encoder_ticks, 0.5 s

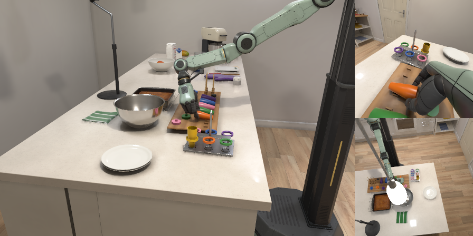R joints -11 52 24 33 -89 -73, 625 222 63, -39 -13 -91, 2 99 -15, 20, tips 20 29 148, 20 83 150, 8 52 79, -13 50 70. Torso joints 823. Base. Camera 496 1556 588, 16 -91 -38, -98 -17 0
1921,2634,2320,2421,1034,1213,20,20,29,148,20,83,150,8,52,79,-13,50,70,823,0,0,2048

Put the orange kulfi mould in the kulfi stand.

1905,2545,2585,2414,931,1316,5,21,40,146,22,70,147,8,54,76,-14,51,67,823,0,0,2048
